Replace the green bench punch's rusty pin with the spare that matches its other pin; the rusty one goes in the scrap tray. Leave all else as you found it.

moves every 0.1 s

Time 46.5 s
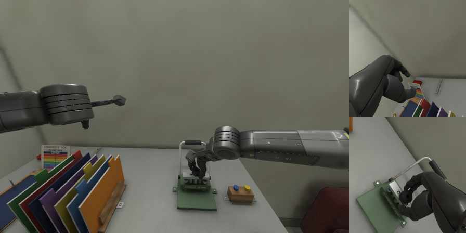C521 R523596341501600499470501595038t514521624i524575626m506574625r490541559l478541553e600532279 L421541347463582544552557437018t515476625i515431626m506456574r490460566l478461560e387521263

R499498500500551500500i500499500m500501500l500499504
R499499500500554500500i500498500r500500504
R500499500500556500500r500500502l500500502
R500499499500557500500r500500502
R500499499500558499500r500500502
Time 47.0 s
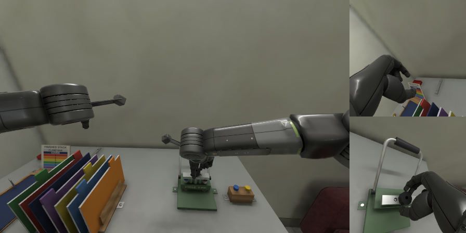C521 R523595341500600500561500579038t515520625i524574626m506574625r490540565l478540558e579525286 L421541347463582544552557437018t515476625i515431626m506456574r490460566l478461560e388521263

R499500499500557499500l501500501
R500500499499557500500l501500501
R500500499499557500500r500500501
R501499499500557500500l500499501
R500499499500556500500
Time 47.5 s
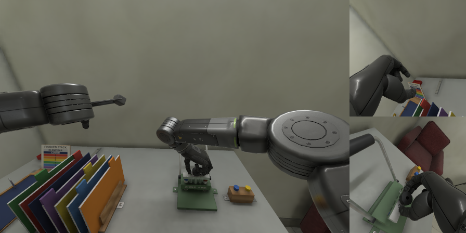C521 R523595342500600500600500492038t515520625i524574626m506574625r490540566l479539559e557531293 L421541347463582544552557437018t515476625i515431626m506456574r490460566l478461560e388521263

R501500499500554500500t500505500i500495500m500496500e468519506
R502500499500548500500m500495500e466509500 Le500500500
R502499499500541500500t500505500i500494500m500495500e467501497
R501498499501532500500t500505500i500495500m500495500e471501496 Le500501501
R501497500t501504499i500498499m500499499
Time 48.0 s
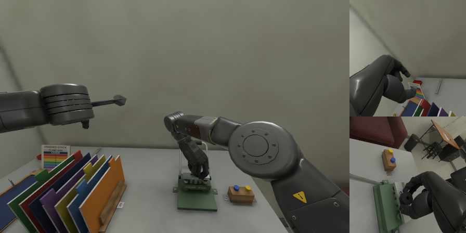C521 R523596342501600500568499427028t514525625i524568626m506568626r490540566l478539559e542535293 L421541347463582544552557437018t515476625i515431626m506456574r490460566l478461560e388521263

R501498499500495500500t502520494i499491497m500492497r500500498l501500499
R502499498499470501500t505537484i498481493m500483492r500500497l501500497e515492500
R502499498499452501500t507547475i497475490m499477489e530490501
R502498498500444501500t507547474i496475490r500500497e537488500
R501498498501442500500i496475490m499478490r500500497l501501497
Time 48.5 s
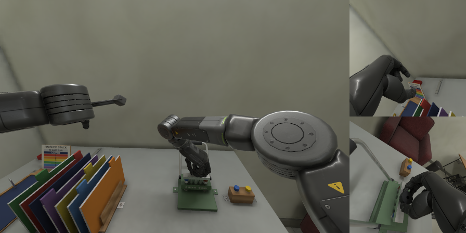C521 R523596342500600499598500483023t515528624i523567625m504565624r490540563l479539556e550531293 L421541347464582544552557437018t515476625i515431626m506456574r490460566l478461560e388521263

R501498498501442500500t506543478i497476491m501481491
R502498498500442500500t503538482i498480493m501484493r500500497
R502498499500442500500t502532487i496483495m500487495r500500497l500500498
R502498499500442500500t501524492i496487497m499490497l500500498
R502498499500443501500t500517495i498491498m500494498r500501497l500500498
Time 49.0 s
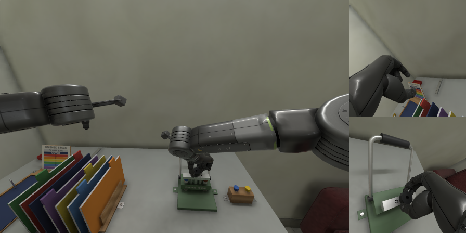C521 R523596342501600500568500574024t515527624i524567625m506566625r490540559l479540553e570523287 L421542347464582544552557437018t515476625i515431626m506456574r490460566l478461560e388521263

R502498498500443501500t500512497i499493499m500496499l500501498
R501499498500442500500t500509498i499495499m500497499
R501499498500444500500i499493498r499501499e549514486
R502499498500447501500t500514496i498490497m500494497l500501500
R502499498500450501500t501521493i498487496m500490496r500502499
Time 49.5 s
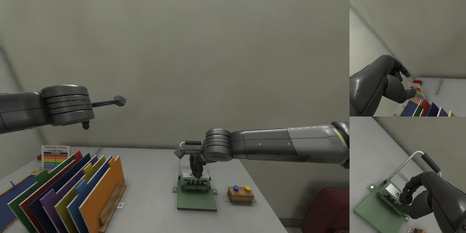C521 R523596341501600499478501598025t515527624i524568626m506567625r490542557l478541551e594527280 L421542347463582544552557437018t515476625i515431626m506456574r490460566l478461560e388521263

R502499498500454501500t502526491i498485495m500488495
R502498499500457501500t504531488i497481494m499484494
R502498499500464501500t505533486i497479493m499483493
R501499499500480501500
R501499499500492501500t504531487i497480493
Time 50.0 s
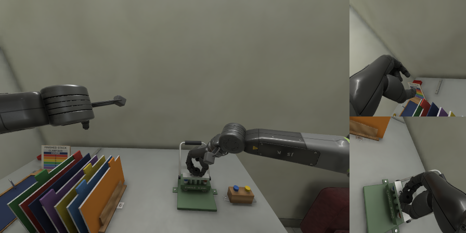C521 R523596341500600500429500571023t514529624i525567625m506567625r490543556l478542551e604538279 L421542347463582544552557437018t515476625i515431626m506456574r490460566l478461560e387521263

Rt504529489i497481494m500485494
Rt504526491i497484495m500487495
Rt503522493i497486496m500489496
R501497499t503519494i497487496m500490496
R501494499t503518494
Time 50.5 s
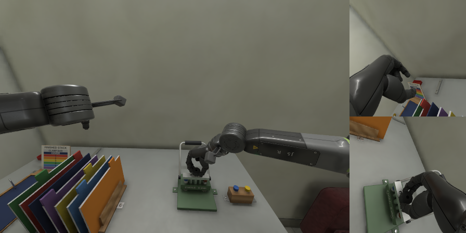C521 R523595342500600500429500570024t514528624i524568625m506567625r490543556l478542551e604539279 L421542347463582544552557437018t515476625i515431626m506456574r490460566l478461560e388521263

R501494499t503518495m500491497
Rt502517495i498488497m500492497
Rt502517495
Rt502517495
Rt502516496
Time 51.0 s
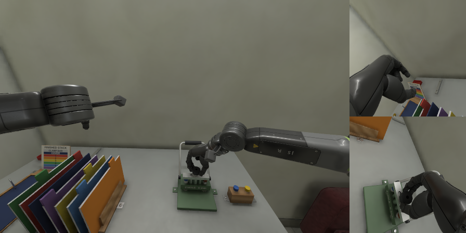C521 R523594342500600500429500570025t515528624i524568626m506567625r490543556l478542551e604539279 L421542347463582544552557437018t515476625i515431626m506456574r490460566l478461560e388521263

hold
Ri498489497
Rm500493498
hold
R501496498500502500500
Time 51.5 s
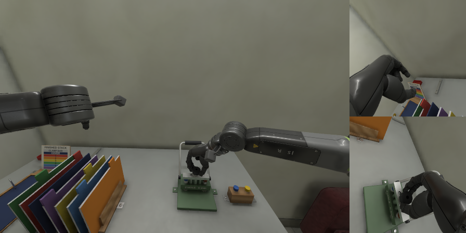C521 R523594342500600500429500570025t515527624i524568626m506567625r490543556l478542551e604539279 L421542347463582544552557437018t515476625i515431626m506456574r490460566l478461560e388521263

R502488496500506500500
R505485489500511500500
R509492476500515500500
R513502465500518499500
R515507459500519499500
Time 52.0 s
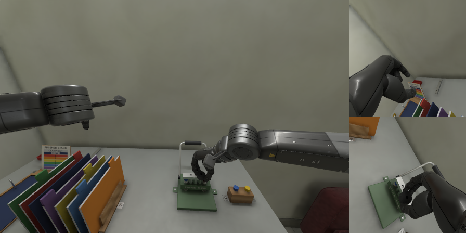C521 R527592332501600500447500585024t515527624i524567626m506566625r490543556l478542551e608533273 L421542347463582544552557437018t515476625i515431626m506456574r490460566l478461560e387521263

R515512458500519500500
R515520457500519500500
R514531461500516500500
R510540471500510500500
R507546480499505500500e504519507
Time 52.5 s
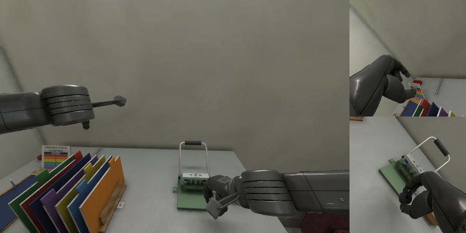C521 R533607314500600500470500595024t515527624i524567626m506566625r490543556l478542551e614535268 L421542347463582544552557437018t515476625i515431626m506456574r490460566l478461560e387521263

R504541488
R502533493
R501523496
R501515498t501510498i499493499m500497499
R500506499t500502500i500499500m500499500
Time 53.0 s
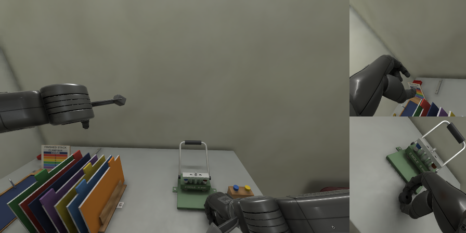C521 R534620311501600500471500596024t515527624i524568626m506566625r490543556l478542551e614543271 L421541347463582544552557437018t515476625i515431626m506456574r490460566l478461560e387521263

Rt500499500i500501500m500501500
Rt500499500i500502500m500502500
Rt500499500i500502500m500503500
Rt500498500i500503500m500503500
Rt500496500i500504500m500505501
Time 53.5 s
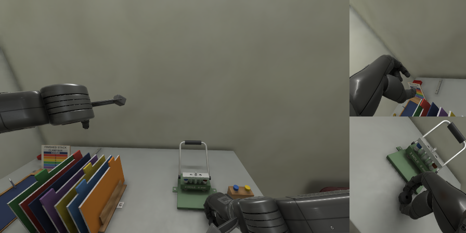C521 R534620311501600500471500596029t514524625i524570626m506567625r490543556l478542551e614544272 L421541347463582544552557437018t515476625i515431626m506456574r490460566l478461560e387521263

Ri500502500m500506501
Rt500498500m500506501
Rm500507501
hold
Rm500507501
hold
Rm500507501
hold
Rm500507501
R500489501m500507501
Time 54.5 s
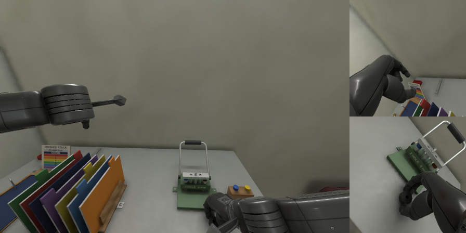C521 R534620311501600500471500596035t514521625i524572626m506570624r490543556l478542551e614544272 L421541347463582544552557437018t515476625i515431626m506456574r490460566l478461560e388521263

R500475503500502500500t500501500
R497463509500507500500m500500501r500499502l500499501e495476496
R494457515500513500500t501501500i500499500m500496500r500497503l500499503e485472502
R491455522500517500500m500495500r500498506l500499503e478469506
R489456527500519500500r500499504l501499505
